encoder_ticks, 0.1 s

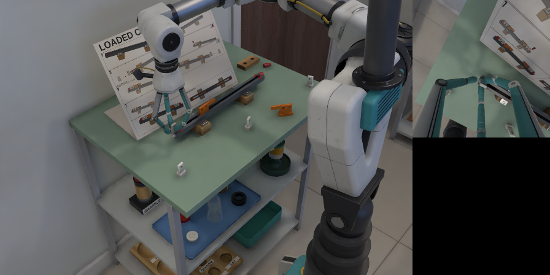R joints 106 17 -99 90 -83 83 -15, 519 64 67, 3 0 -100, -3 -100 0, 11, tips 0 -18 199, 8 4 200, -8 4 199. Torso joints 256. Camera -194 716 864, 50 -56 -66, -77 -64 -4
3258,2237,917,3074,1101,2991,1873,11,0,-18,199,8,4,200,-8,4,199,256

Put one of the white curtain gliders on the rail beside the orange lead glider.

3261,2301,914,3126,1096,2992,1860,0,0,-19,200,2,2,198,-1,4,197,256
